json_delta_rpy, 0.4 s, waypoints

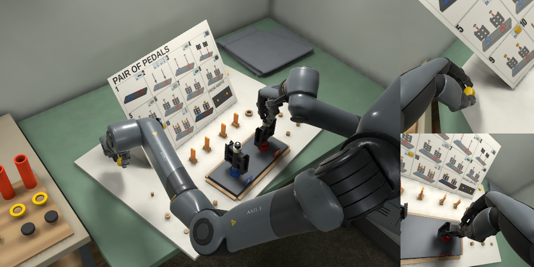R 443 -112 161, 0 1 -100, 91 -42 -1, 7, tips 16 34 124, 24 58 124, 6 58 124, -14 42 56. L 701 236 78, -1 0 -100, -95 30 1, 17, tips 17 -29 124, 25 -62 126, 6 -62 125, -14 -43 56. Base. Camera -34 740 1045, 46 -54 -71, -76 -66 0

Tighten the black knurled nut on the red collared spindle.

{"right": {"position": {"x": 1.4, "y": -1.5, "z": -0.1}, "rotation": {"roll": 0.0, "pitch": 0.1, "yaw": -0.5}, "grip": 0.00, "thumb": {"thumb_x": 0.8, "thumb_y": 2.3, "thumb_z": -0.9}, "index": {"index_x": 0.0, "index_y": -0.5, "index_z": -0.4}, "middle": {"middle_x": 0.0, "middle_y": -0.7, "middle_z": -0.5}, "ring": {"ring_x": 0.2, "ring_y": -0.8, "ring_z": 0.4}}, "left": {"position": {"x": -25.0, "y": -21.6, "z": 23.9}, "rotation": {"roll": 0.0, "pitch": 0.0, "yaw": -2.6}, "grip": 0.02, "thumb": {"thumb_x": -1.0, "thumb_y": -8.0, "thumb_z": -2.0}, "index": {"index_x": 0.0, "index_y": 4.5, "index_z": -1.1}, "middle": {"middle_x": 0.0, "middle_y": 4.0, "middle_z": -2.0}, "ring": {"ring_x": 0.1, "ring_y": 0.0, "ring_z": -0.1}}, "base": {"forward": -0.1, "left": 0.0, "turn_left": 0.0}}
